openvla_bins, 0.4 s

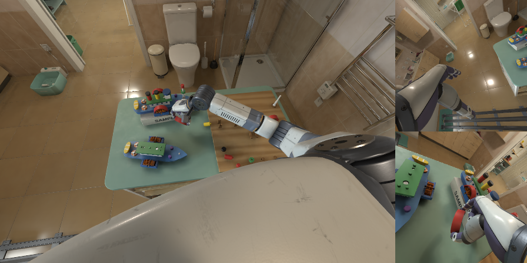R -78 -57 737, -1 51 86, -87 -43 24, 41, tips 16 10 125, 15 86 125, 7 45 63, -10 43 56, -22 42 51. L -578 87 152, 0 50 87, 39 80 -46, 96, tips 15 12 123, 21 -106 124, 4 -106 125, -13 -107 122, -28 -104 102. Base. Head -23 60. Camera 707, 0 -50 -87

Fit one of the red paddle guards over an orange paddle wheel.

83 152 117 94 96 99 67 128 128 128 128 128 128 128 128 128 128 128 128 128 128 128 128 128 128 128 128 128 255 128 128 128 128 128 128 128 128 128 128 128 128 128 128 128 128 128 128 128 128
